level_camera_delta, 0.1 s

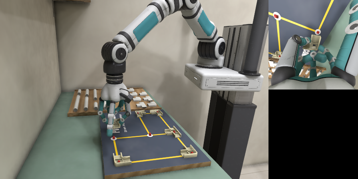R -65 309 627, 0 100 1, -94 0 35, 30, tips 0 -23 147, 111 -36 130, 14 19 146, -14 19 147, 20 6 93. Base. Camera 387, 1 28 96, 100 -3 0

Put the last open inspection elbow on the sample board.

R502513473499521501485t500508497i501500499m494493496r506493496l500500500 B500500500
